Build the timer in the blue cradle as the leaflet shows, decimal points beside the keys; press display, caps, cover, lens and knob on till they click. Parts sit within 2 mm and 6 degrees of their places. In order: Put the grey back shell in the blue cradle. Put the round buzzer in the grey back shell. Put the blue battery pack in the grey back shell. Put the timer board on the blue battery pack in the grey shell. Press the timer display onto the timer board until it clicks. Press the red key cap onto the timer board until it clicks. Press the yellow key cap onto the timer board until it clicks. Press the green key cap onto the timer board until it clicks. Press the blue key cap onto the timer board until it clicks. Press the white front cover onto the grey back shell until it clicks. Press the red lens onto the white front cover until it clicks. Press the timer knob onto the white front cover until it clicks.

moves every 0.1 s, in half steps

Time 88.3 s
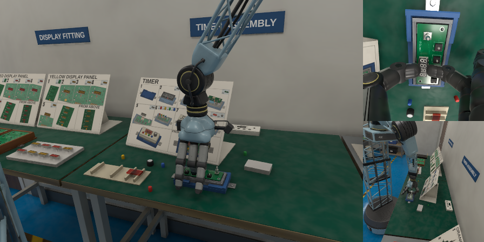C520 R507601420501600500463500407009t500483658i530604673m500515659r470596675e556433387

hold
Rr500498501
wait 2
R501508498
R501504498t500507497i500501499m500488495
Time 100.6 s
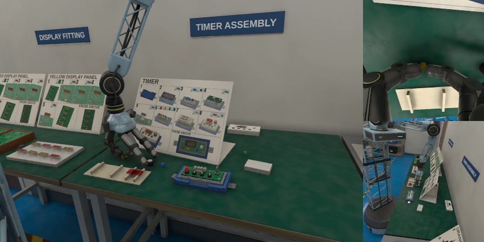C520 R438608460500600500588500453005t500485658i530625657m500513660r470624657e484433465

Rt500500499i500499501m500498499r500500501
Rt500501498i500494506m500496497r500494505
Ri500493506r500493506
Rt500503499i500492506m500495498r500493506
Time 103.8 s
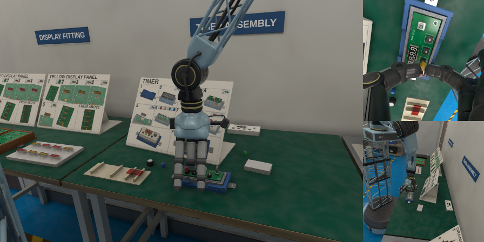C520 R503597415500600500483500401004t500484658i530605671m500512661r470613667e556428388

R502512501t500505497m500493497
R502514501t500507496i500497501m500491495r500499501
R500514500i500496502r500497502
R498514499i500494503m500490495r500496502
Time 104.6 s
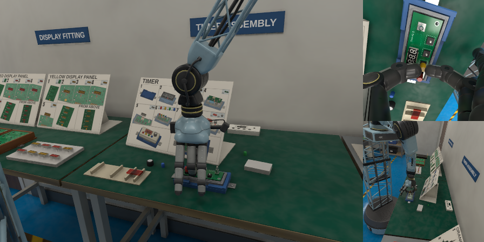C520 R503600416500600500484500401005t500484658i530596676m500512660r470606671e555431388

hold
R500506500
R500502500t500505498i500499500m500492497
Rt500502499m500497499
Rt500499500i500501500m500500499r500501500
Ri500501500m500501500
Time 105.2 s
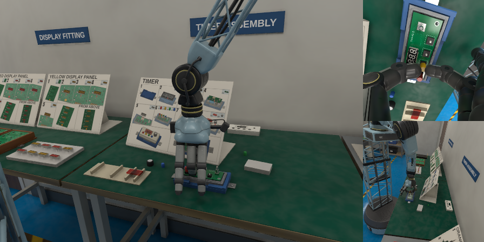C520 R503600416500600500483500401005t500484658i530595676m500512660r470604673e555431388

Rt500499500
Rt500498500m500502501r500501499
Rt500497500m500503501r500501499
Rt500497500m500503500
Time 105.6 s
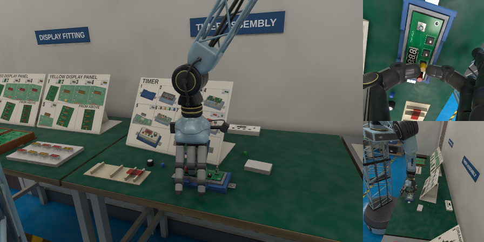C520 R503600416500600500483500401009t500482658i530596676m500514660r470601675e555431388

Rm500502500r500502498
Rt500499500i500511494r500515490
R500494500t500501500i500517490m500501500r500514491
R502472501500498500500i500522486r500521485
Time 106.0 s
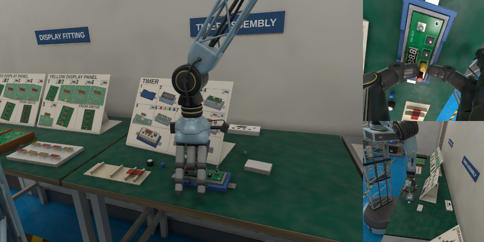C520 R503600416500600500484500401012t500481657i530605671m500516660r470606672e555431388

R507448504499494497500t500500501i500516489r500514490
R519444514497476493500i500511491
R532458524496456488500i500506495
R538476533495446485500i500504496r500505496
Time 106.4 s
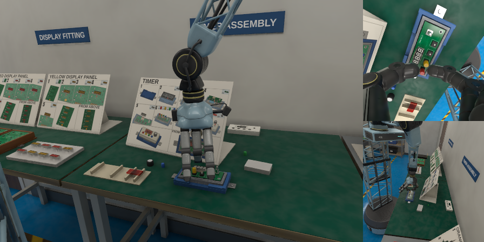C520 R507590418505600499501499400013t500481658i530622659m500517660r470619662e552417397

R543490534495444485500r500505495
R544496532498444485500r500505495
R542498531501444484500i500501499r500505496
R543496529502444482500
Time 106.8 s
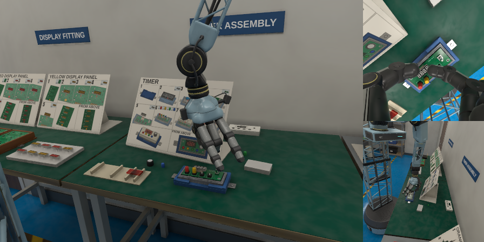C520 R517588425516599502542495409013t500481658i530624657m500517660r470621661e544411411

R543496529503444483500
R543498529505446484500e494498510
R543498529508446486500e502500497
R544498527511444486500e512504481
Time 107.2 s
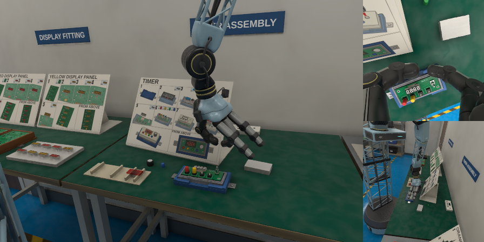C520 R526588432524596514574491434013t500481658i530624657m500517660r470625657e542410414

R544498527511444486500e520506468
R545498526512446488500e526510455
R544498527514446490500
R545498526514444492500
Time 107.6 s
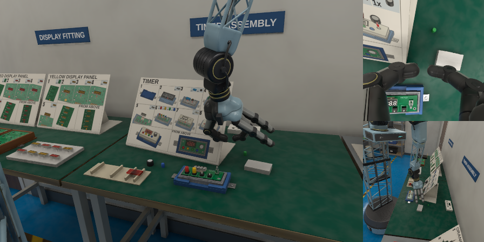C520 R536587439523592532594487469013t500481658i530624657m500517660r470625657e546411407

R547498527516444493500
R545498526517446496500
R544498525515448498500
R540498522514454500500
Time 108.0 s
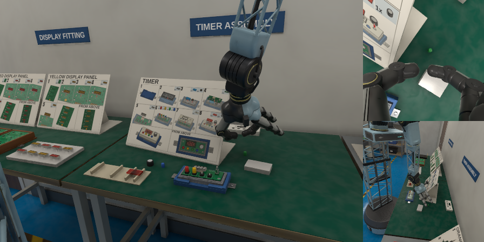C520 R545587445510587548598484508013t500481658i530624657m500517660r470625657e554414389

R533500518513462501500
R531500514512466500500
R528506512512470500500
R520518510509478501500
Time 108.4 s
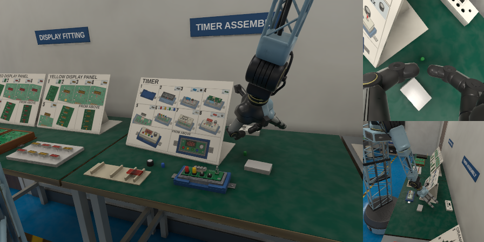C520 R551587449497583555593482533013t500481658i530624657m500517660r470625657e561423365

R516526508506482501500
R515528509505484503500
R516528508506484501500
R515532502506488501500
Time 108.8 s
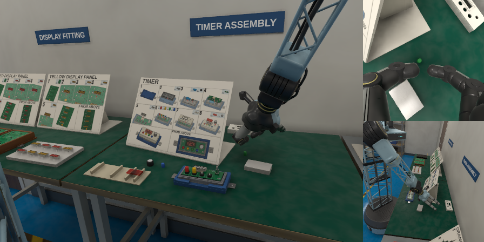C520 R554593451488581557587481545013t500481658i530624657m500517660r470625657e561444342

R508538503
R502530504
hold
hold
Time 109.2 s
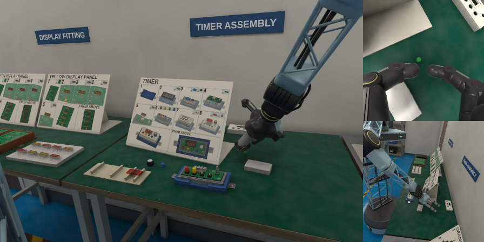C520 R555599452486581558587481547013t500481658i530624657m500517660r470625657e558456335

R499498497
hold
hold
R493516512
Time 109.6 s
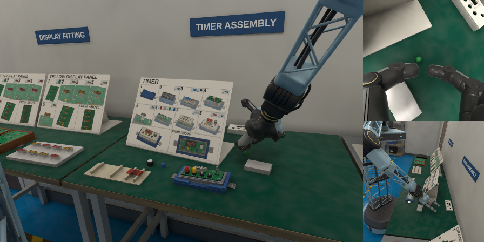C520 R555599452487580558587481546013t500481658i530624657m500517660r470625657e558456335

R485530524
R485536524
R494530513
R495526504
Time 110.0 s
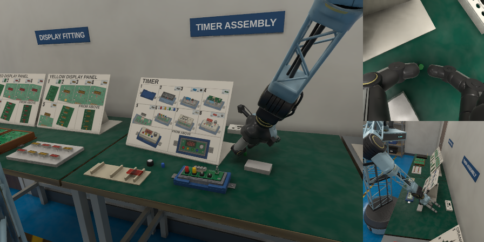C520 R552605456486580558587482546013t500481658i530624657m500517660r470625657e557462340

R500524500
R500516500
hold
hold
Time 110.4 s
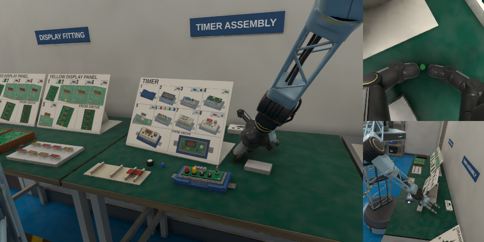C520 R553608456486580558587481546013t500481658i530624657m500517660r470625657e556465340

Rt500502499m500498500
Rt500506499m500495500
hold
Rm500495500
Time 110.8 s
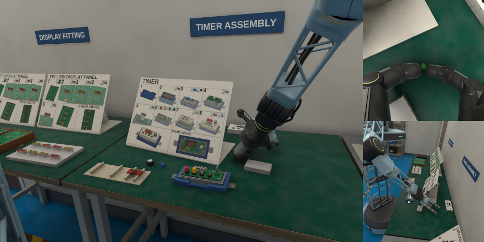C520 R553608456487580558587481546005t500485658i530624657m500513660r470625657e556465340

Rt500501500m500498500
Rt500500499i500499502m500497498r500498502
Ri500496504m500496497r500493506
Rt500502498i500493506m500495497
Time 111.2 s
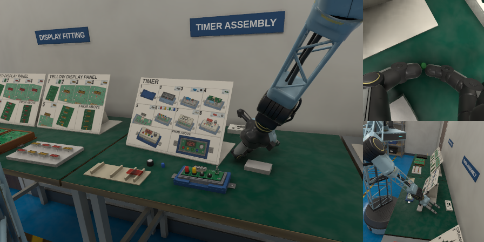C520 R553608456487580558587481546005t500484658i530623658m500512660r470623659e556465340

Ri500493506r500493506
Ri500492506r500492506
Ri500492506
R498498499500498500500t500504498i500493505m500495498r500497502
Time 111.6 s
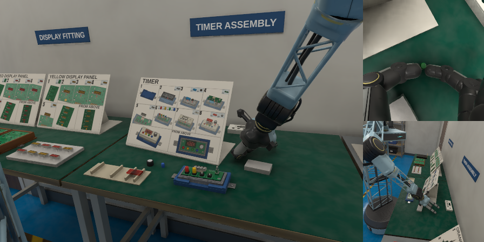C520 R553608456487580558587481546005t500484658i530614666m500512660r470613666e556465340

R494482494t500506497i500493505m500492496r500496503
R485466486i500493505m500490496r500493504
R466454467499498502500t500506497i500493504m500490495r500493504
R444454449498494503500r500494504
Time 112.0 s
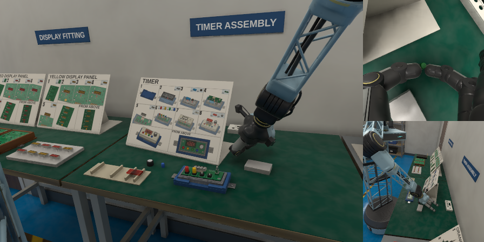C520 R549602452486581558586481547005t500484658i530605672m500512661r470606671e559456340

R436454437498492503500r500493504
R432456435498492503500i500496502
R431458436497494505500i500495502r500497501
R430458435497494505500i500495502r500497501
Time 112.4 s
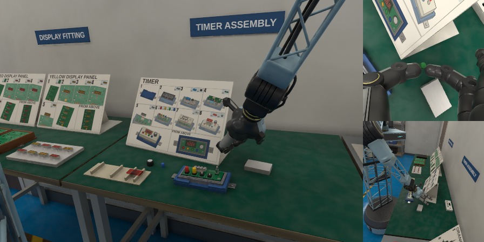C520 R535593438482581556584484551005t500484658i530600674m500512661r470600674e561438340

R428460434497492505500i500495502r500497501e502440489
R429466433497492505500r500496502e502450489
R427478431497492505500
R428494434497492505500e499484490
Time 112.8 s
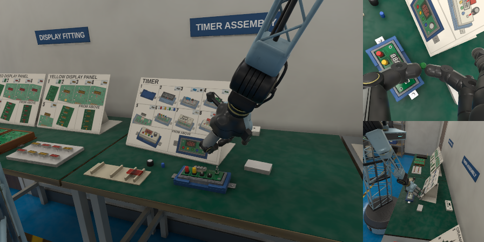C520 R520585423477582553582487556005t500484658i530596676m500512661r470596676e562426341

R437524442497492505500e500516496
R452550456
R474556474
R488546488499498502500
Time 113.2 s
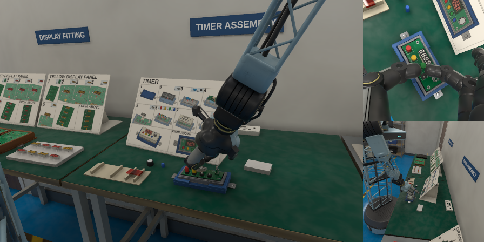C520 R510594414474582551580489558005t500484658i530595676m500512661r470595676e562433341

R498524499
hold
hold
hold
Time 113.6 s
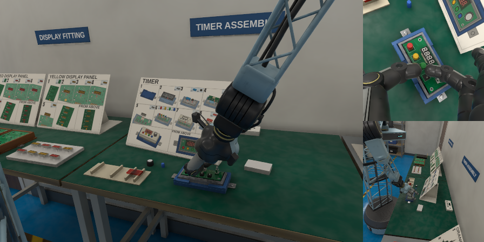C520 R509597414473582551580490559005t500484658i530595676m500512661r470595676e561436339

hold
R498508499502500504500t500508496m500488493r500499500
R500514500506500506500
R500516496506500506500t500509495m500487492
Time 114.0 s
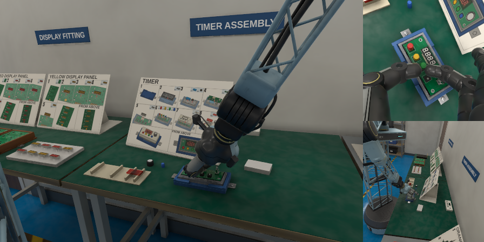C520 R509598414471580552580490559005t500484658i530595676m500512661r470594676e560442330

R500514496507500504500
R503518499505502503500e453580382
R506520499e466560430
R503520499e484534473
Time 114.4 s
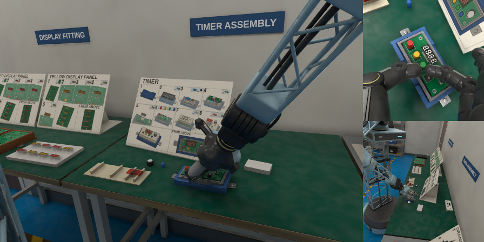C520 R510600413470578555581490558005t500484658i530595676m500512660r470594676e552455307

R502524501500500500500e493524496
R502524501e491526495
R502524501e491526495
Re493522493
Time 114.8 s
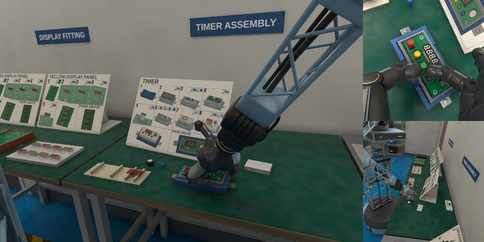C520 R509602414470578555580489559005t500485656i530595676m500513659r470594676e552456308

Re492522490
hold
hold
R503512499
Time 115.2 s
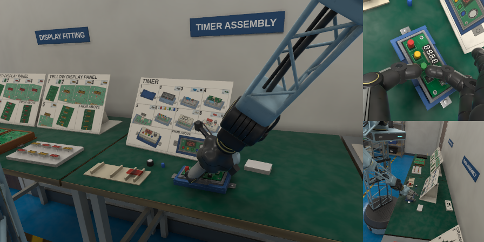C520 R509602414470578555580489559006t500485656i530595676m500513658r470594676e552455309

R503506499t500506498m500489496
R502506501t500502499m500496498
R502506501t500500499m500500499
Rt500499499m500501499
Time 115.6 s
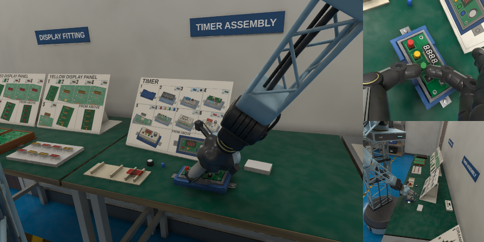C520 R509601414470578555580489559006t500484656i530595676m500513659r470594676e553454310

Rt500499500m500502500
hold
R501500498
R501476498
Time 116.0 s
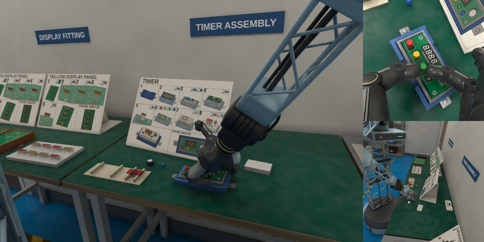C520 R510602414470578555580490559008t500483656i530595676m500514658r470594676e553455310

R500452500t500499500m500501500
R491452504499506502500m500501500e528428557
R490468505500512500500t500499501i500512494m500501501r500513494e534428601
R492476509500514500500t500499501i500520489m500502501r500520489
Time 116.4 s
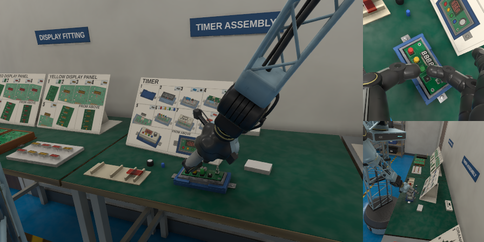C520 R509593414472578556583490555010t500482656i530598675m500515659r470597675e559440323

R493476507500514500500t500499501i500520488r500519489
R491476504498514499500t500499501i500515489r500514490
R490478505498514499500i500510492r500511491
R483484513497522498500i500507494r500508493
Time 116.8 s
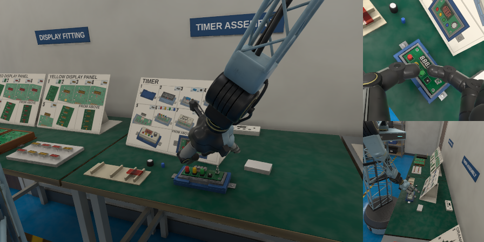C520 R507588415479578558588490546012t500481657i530620661m500516659r470619662e561431337

R477492519497536498500
R470500522495546497500i500502498
R465504523493554496500r500502499
R464506525493556496500i500501499
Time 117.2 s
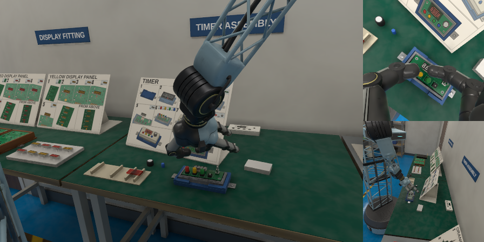C520 R502587420499581559598490516012t500481658i530624658m500517660r470625657e562434355

R463506526492558497500
R463506526492558497500
R462506528492558497500r500501499
R460506530494558499500
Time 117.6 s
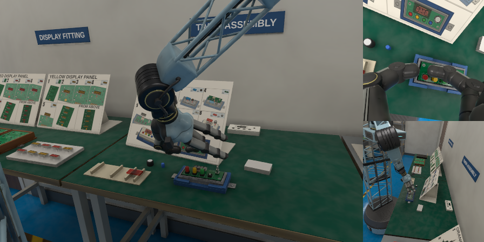C520 R495588425523584549596489475012t500481658i530624657m500517660r470623658e559450365

R460504530493558500500e472594541
R462506528493558500500e468592548
R462506531494558501500
R464506532493558503500e462588535
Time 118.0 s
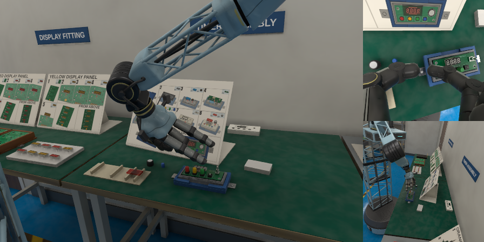C520 R487589430539587532577488438012t500481658i530624657m500517660r470623658e553470372

R465504530493558503500e461556570
R466506533495558504500e462538585
R466506536495558504500e463520590
R467508531497556505500e464506593
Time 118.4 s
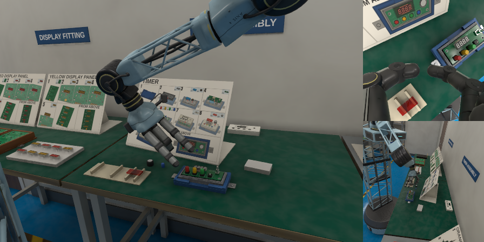C520 R480591436545589509545487412012t500481658i530624657m500517660r470623658e545479387

R468514529497554505500e465498587
R473526525497546505500e469498570
R485536517498528503500e476498551
R495534509501512503500e485506524
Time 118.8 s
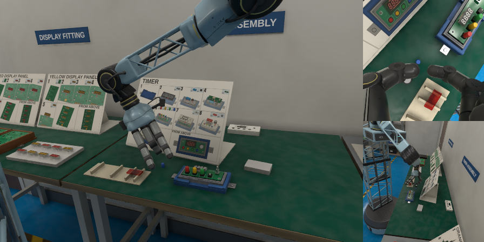C520 R475596440543590493515486402012t500481658i530624657m500517660r470623658e538479402

R499520502
hold
hold
R505516503e495488520
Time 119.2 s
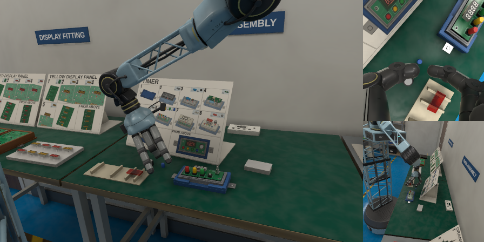C520 R475598441542591493513486402012t500481658i530624657m500517660r470623658e538479403

R509532505e486482538
R509536505e488492528
R503530502
R503526499
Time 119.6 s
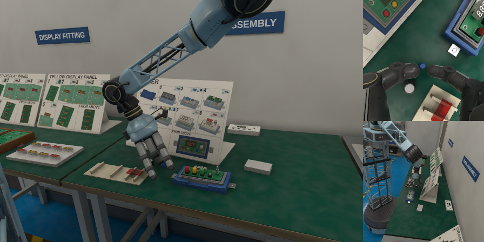C520 R476605441542590493513486402012t500481658i530624657m500517660r470623658e536478408

R500522500
R500514500
hold
hold
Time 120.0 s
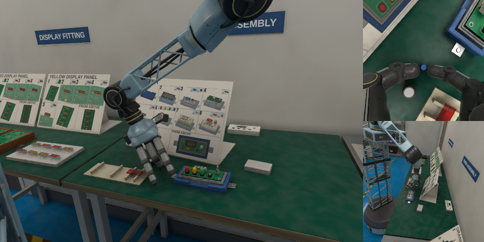C520 R476609441542591493514486402012t500481658i530624657m500517660r470623658e535480408

Rt500502500m500499500
Rt500505500m500496500
hold
Rt500504500m500496500
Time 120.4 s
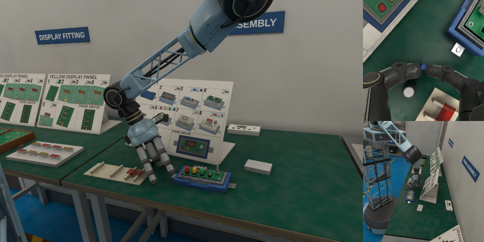C520 R476608441542591493514486402006t500485658i530624657m500514660r470623658e535480408

Rt500504500m500496500
Rt500500499m500499499r500501499
Rt500501498i500495504m500496497r500498502
Ri500493506r500495504
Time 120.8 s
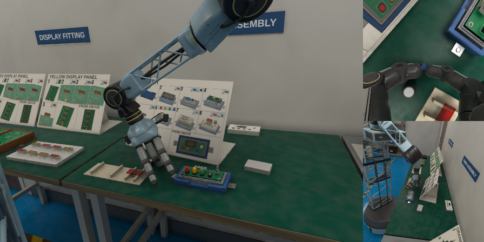C520 R476608441542591493514486402005t500485658i530622659m500513659r470622660e535480408

Rt500502499i500492506m500496499r500494505
Ri500492506r500495504
Ri500492505
Ri500494504r500499500
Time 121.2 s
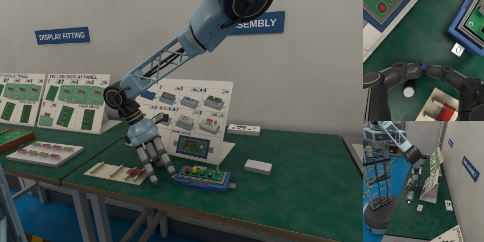C520 R476608441542591493514486402005t500485658i530612666m500513660r470613667e535480408

Ri500495504
R500498500t500503498m500495497
R504482498500502500500t500505497i500494504m500492496r500503498
R511464493500504500500t500506497i500492505m500491495r500502499
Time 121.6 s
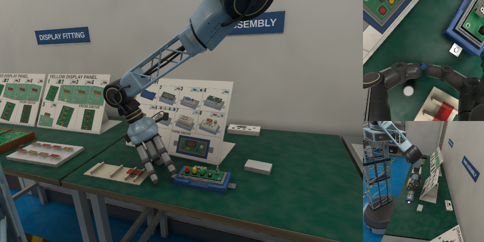C520 R477606441542591493513487402005t500485658i530606670m500513660r470610669e535479408

R531452477500512500500i500492504r500501499
R549450459503520499500t500507496i500493504r500498501
R565456448504524500500i500494503r500498501
R570462444504528500500i500495502m500490495r500495503e553464410
